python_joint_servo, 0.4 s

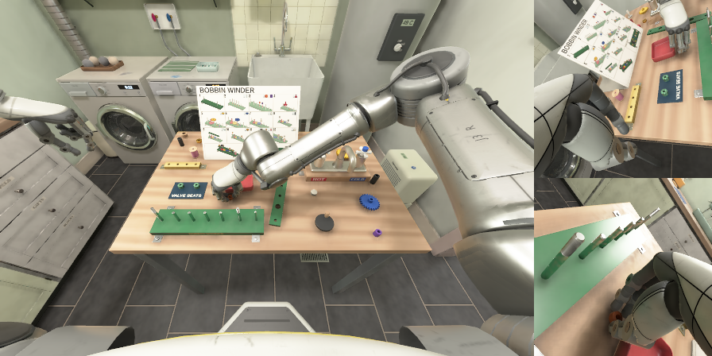R joints 96 32 -106 117 60 -22 15, 493 129 19, 20 5 -98, -24 97 0, 11, tips 16 35 135, 26 63 136, 7 63 136, -11 43 71. L joints 20 101 -10 102 128 -68 -42, 518 509 202, 0 -1 -100, -58 82 -1, 5, tips 16 -36 134, 17 -66 135, 7 -47 80, -11 -44 71. Torso joints 636. Base. Head 0 48. Camera 133 3 512, 67 0 -75, 0 -100 0
right.servo_j([1.677, 0.565, -1.846, 2.046, 1.043, -0.383, 0.269])
right.gripper.move(0.011)
right.move_thumb(0.016, 0.035, 0.135)
right.move_index(0.026, 0.063, 0.136)
right.move_middle(0.007, 0.063, 0.136)
right.move_ring(-0.011, 0.043, 0.071)
left.servo_j([0.353, 1.767, -0.172, 1.787, 2.226, -1.185, -0.732])
left.gripper.move(0.005)
left.move_thumb(0.016, -0.036, 0.134)
left.move_index(0.017, -0.066, 0.135)
left.move_middle(0.007, -0.047, 0.080)
left.move_ring(-0.011, -0.044, 0.071)
torso.move(0.636)
base.move(0.000, 0.000, 0.000)
head.move(-0.001, 0.838)

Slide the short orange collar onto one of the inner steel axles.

right.servo_j([1.755, 0.560, -1.893, 2.049, 1.145, -0.310, 0.188])
right.gripper.move(0.000)
right.move_thumb(0.017, 0.045, 0.132)
right.move_index(0.025, 0.060, 0.135)
right.move_middle(0.007, 0.059, 0.134)
right.move_ring(-0.011, 0.043, 0.068)
left.servo_j([0.350, 1.769, -0.171, 1.786, 2.229, -1.184, -0.735])
head.move(-0.002, 0.838)
